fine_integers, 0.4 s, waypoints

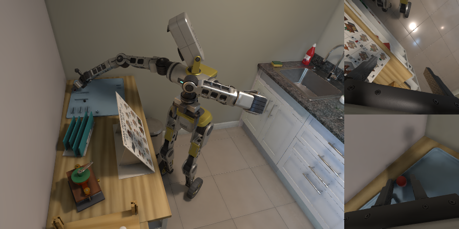R 344 -844 33, 24 -68 -69, -94 -34 0, 39. L 365 171 343, 0 0 -100, 0 100 0, 110. Base. Camera 1046 551 1047, -63 -42 -66, -61 79 8
34375,-84440,3339,20765,-14621,8847,3915,36517,17121,34291,-14,31400,-7,11000,0,0,0

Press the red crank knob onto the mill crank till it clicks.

34328,-84364,3330,20689,-14699,8817,15,36516,17122,34289,-12,31401,-6,11000,1,6,-1
